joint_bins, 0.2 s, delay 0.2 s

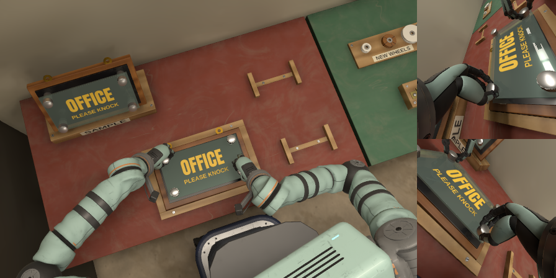R joints 40 20 -57 130 61 -145 125, 358 -18 62, 0 0 -100, 100 7 0, 13, tips 6 26 103, 20 51 104, 2 54 105. L joints 58 72 -65 116 85 -46 15, 460 181 62, 1 0 -100, -56 83 -1, 13, tips 19 -26 104, 22 -55 105, 3 -49 104. Torso joints 219. Base. Camera 235 139 1163, 21 -9 -97, -32 -95 2

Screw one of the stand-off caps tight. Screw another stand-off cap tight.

128 128 128 128 128 128 128 1 125 122 133 128 130 129 128 130 129 128 128 128 128 128 128 128 1 131 133 132 128 124 131 128 127 128 128 128 128 128
